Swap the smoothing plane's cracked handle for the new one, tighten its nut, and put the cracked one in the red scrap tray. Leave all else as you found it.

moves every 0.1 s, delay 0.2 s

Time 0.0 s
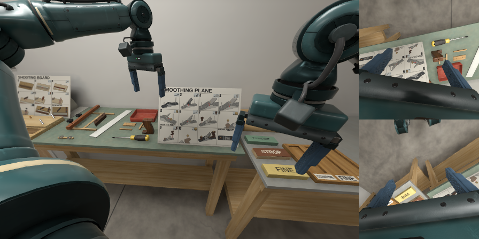C532 R545550294501600500413501550110e604508249 L471536356500600500413500550110e414495310

hold
R500498500 L500498500
R500493500e500493500 L500493500e500493500
R500487500e500486500 L500487500e500486500
R500481500e500481500 L500481500e500481500
R500476500e499479500 L500476500e501479500
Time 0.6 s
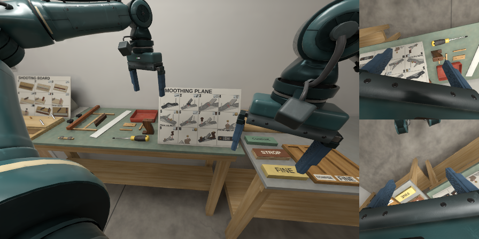C532 R545550294501600500413501550110e603507249 L471536356500600500413500550110e414495310

R500474500e499477500 L500474500e501477499
R500478500e500479500 L500478500e500479500
R500479500e500479500 L500479500e500479500
R500479500e500479500 L500480500e500479500
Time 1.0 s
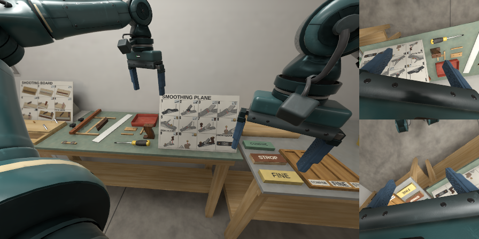C532 R545549294501600500413501550110e603507249 L471534356500600500413500550110e415495310

R500479500e500479500 L500479500e500479500
R500481500e500480500 L500480500e500480500
R500481500e500480500 L500481500e500480500
R500480500e500480500 L500480500e500480500
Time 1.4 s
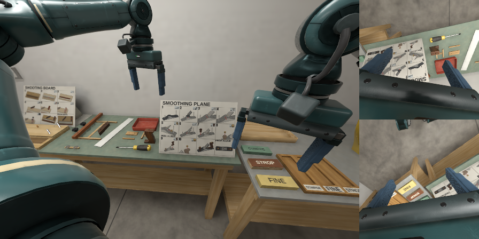C532 R545549294501600500413501550110e603507249 L471534356500600500413500550110e415495310

R500479500e500480500 L500479500e500480500
R500480500e500480500 L500480500e500480500
R500481500e500480500 L500481500e500480500
R500483500e501481500 L500483500e499481500
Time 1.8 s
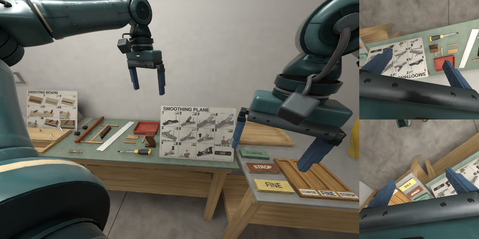C532 R545548294501600500413501550110e603507249 L471534356500600500413500550110e415495310

R500489500e501484501 L500489500e498484501
R500496500 L500496500
hold
hold
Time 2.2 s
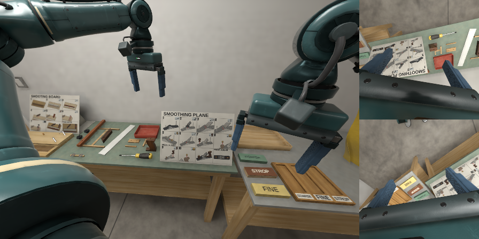C532 R545551294501600500413501550110e604508249 L471536356500600500413500550110e414495310

hold
hold
L494511502507500497497
L487526505514499494492
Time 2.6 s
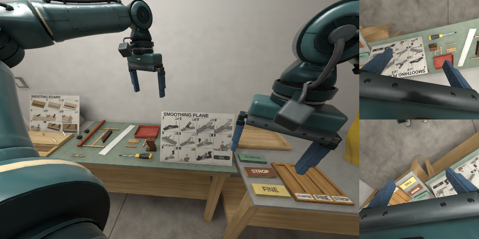C532 R545550294501600500413501550110e604508249 L471536356500600500413500550110e414495310

L478539507520498491500
L475543508524498490494
L482538506522499491500e455565485
L490529504517500492500
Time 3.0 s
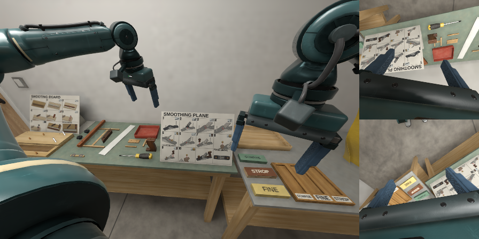C532 R545550294501600500413500550110e604508249 L463551359511595528412496548096e395513304

L493524503515500494500
L493524503514500494497e496591499
L505521500506506486500e506586495
L522517495496516476496e510572490
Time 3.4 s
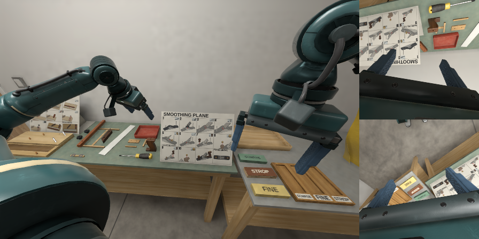C532 R545550294501600500413500550110e604508249 L460562360522583550412495547093e386548302

L537510490491523469500
L545505488489525468496
L538500490491517480500
L524499494495504499500
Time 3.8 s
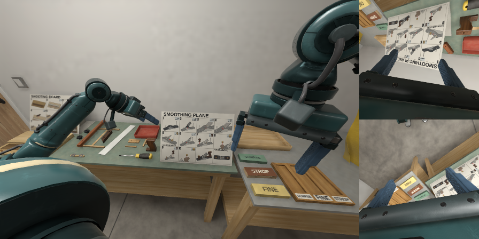C532 R545550294501600500413501550110e604508249 L474567356567569528437534569085e392574300

L516499496498497509500
L513500496499495511500e498466516
L512501497499494512500e506478519
L511501497499494512500e518491524
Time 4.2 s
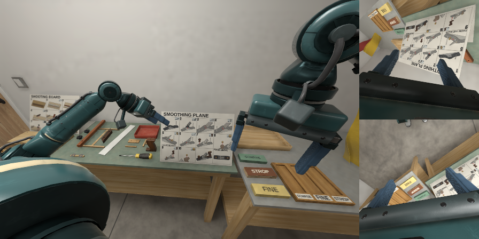C532 R545550294501600500413501550110e604507249 L483567354563574523435534568085e392563306

L512500497498494512496e526505527
L517500495498492515500e546513537
L522499493498491520500
L523497492498491520500
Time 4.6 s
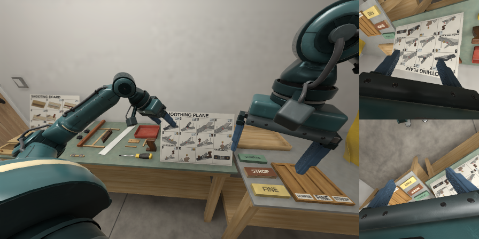C532 R545550294501600500413501550110e604507249 L488568353544585528423521560081e405564319

L518497493498492517500e547486528
L511498495499495512500e527486516
Le511491506
L501500500500499501500
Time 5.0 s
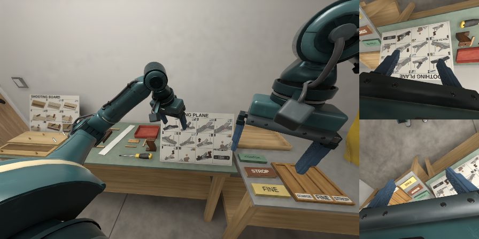C532 R545550294501600500413501550110e603507249 L496567350518594530413501550081e425560331

hold
hold
B502500501
B508502503
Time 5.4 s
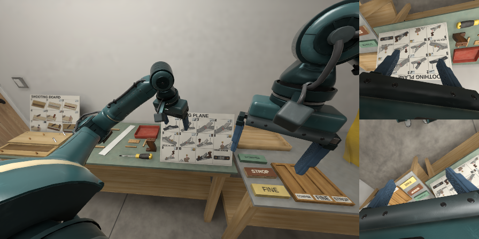C532 R545551294501600500413501550110e604508249 L496567350517594530413500549081e426560331

B519504506
B531507510
B541509513
B549512516
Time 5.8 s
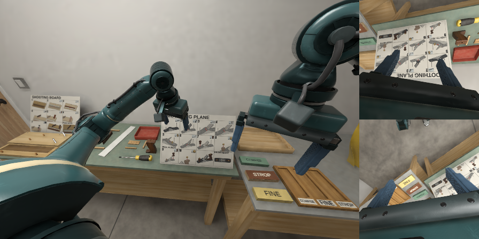C532 R545551294501600501413500550110e604508250 L496567350517594530413500549081e426560332

B556513518
B561514520
B563515520
B563515520
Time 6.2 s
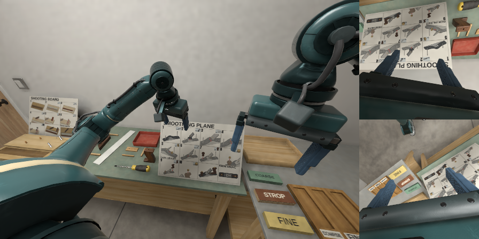C532 R545551294501600500413501550110e604508249 L496567350517594530413500549081e426560332

B561514520
B557513519
L500499499 B552512517
B544510515
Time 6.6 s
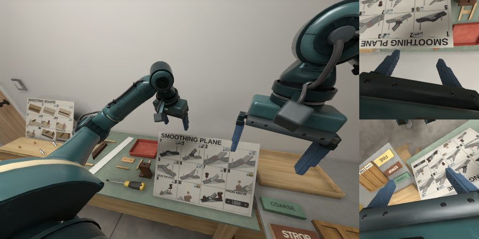C532 R545551294501600500413501550110e604508249 L496567350517594530413500549081e426560331

B535508512
B524506508
B514503504
hold
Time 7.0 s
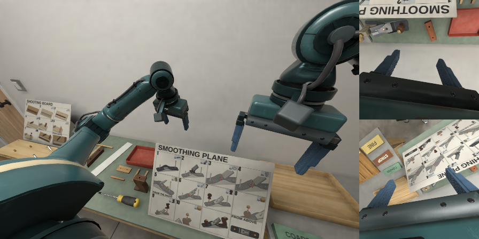C532 R545551294501600500413501550110e603508249 L496567350517594530413500549081e426560331

hold
hold
hold
hold
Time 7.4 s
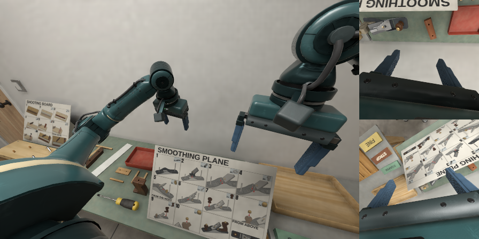C532 R545551294501600500413501550110e604508249 L496567350517594530413500549081e426560332

hold
hold
hold
Le494490500
Le486479499
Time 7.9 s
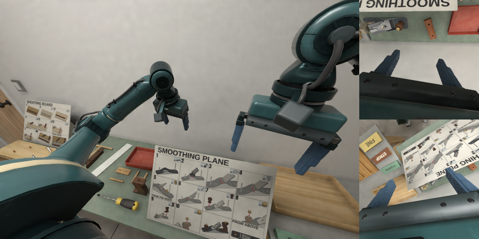C532 R545551294501600500413501550110e604508249 L496567350517594530413500549081e426560331

L500499500e484475498
Le488477498
Le487476497
Le490477497
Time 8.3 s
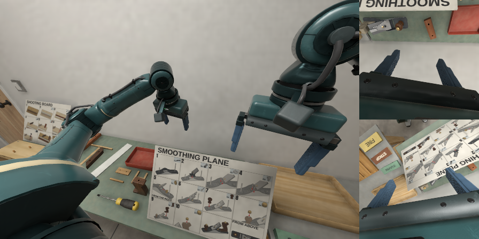C532 R545551294501600500413501550110e604508249 L496567350517594530413500549081e420550331

L500499500e490478497
Re500500500 Le492478496
Le491478495
Le493479495
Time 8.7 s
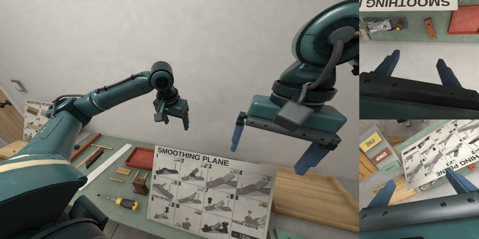C532 R545551294501600500413501550110e604508249 L496567350517594530413500549081e416540329

L500499501e495479495
L501499501501500500500e497482496
Le497489497
L500500499
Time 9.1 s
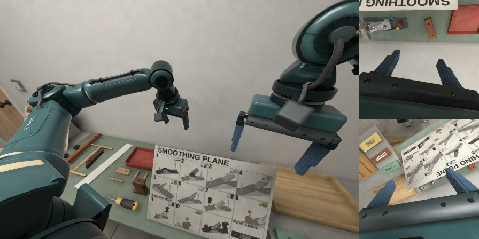C532 R545551294501600500413501550110e604508249 L496567350517594530413500549081e414531327

hold
hold
R500501501500502500497
R503504504500511500500
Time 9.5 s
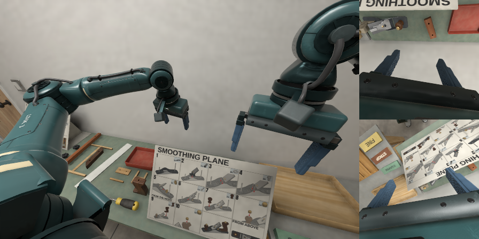C532 R545550294501600500413501550110e604508249 L496567350517594530413500549081e414530327

R506507509500523500493
R510511515500536500500
R512515519500547500494e498497501
R513517521500552500500e497496501
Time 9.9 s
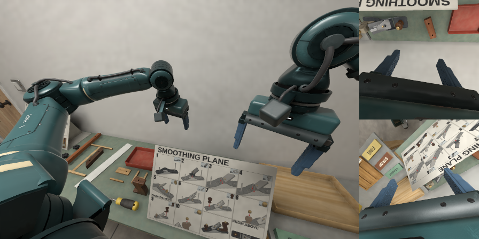C532 R548553297501600500434500575103e604508249 L496567350517594530413500549081e414530327

R513517521500553500495e496497502
R513518521500555500500e496499504
R513518521500554500494e495500505
R513518521500554500500e494500506
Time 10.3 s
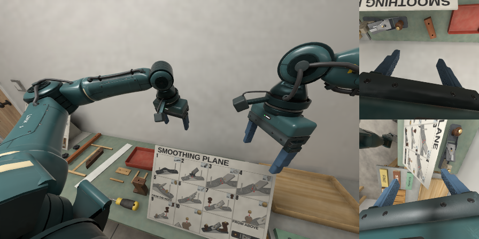C532 R553561306500600499509501600092e602507250 L496567350517594530413500549081e414530327

R513518520500555500495
R512519519501554500500
R512521519500554499495
R512520519500554499500
